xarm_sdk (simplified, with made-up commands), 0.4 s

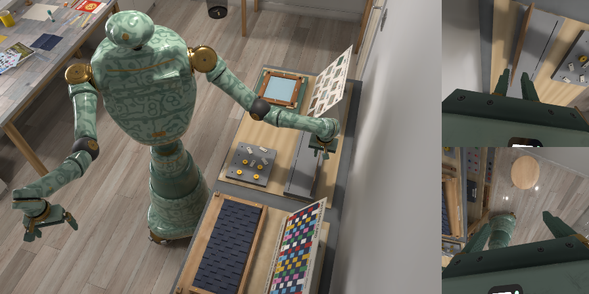R 576 -360 403, 0 1 -100, 0 -100 -1, 110. L 347 670 204, -11 6 -99, -50 -87 0, 26. Base. Camera 1223 138 1510, -61 7 -79, 19 98 -6
right.set_servo_cartesian([575.9, -360.2, 402.7, -179.6, 0.3, 0.1])
right.set_gripper_position(850)
left.set_servo_cartesian([347.1, 670.0, 203.9, 179.9, 7.1, -30.0])
left.set_gripper_position(198)
base.move(0.0, 0.0, 0.0)

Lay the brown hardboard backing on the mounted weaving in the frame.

right.set_servo_cartesian([575.8, -360.1, 402.8, -179.6, 0.3, 0.1])
left.set_servo_cartesian([346.5, 669.7, 195.0, 179.8, 6.8, -30.0])
base.move(0.1, 0.0, 0.0)
